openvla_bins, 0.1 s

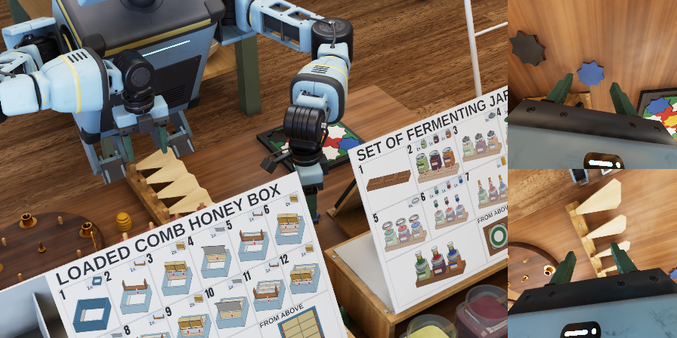R -236 -39 1702, 5 79 62, 92 -27 27, 64. L 115 71 1662, 7 78 62, -18 -60 78, 69. Base. Camera 1132, -6 -79 -62

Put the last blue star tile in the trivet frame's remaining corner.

128 128 128 128 128 128 149 128 128 128 128 128 128 161 128 128 128
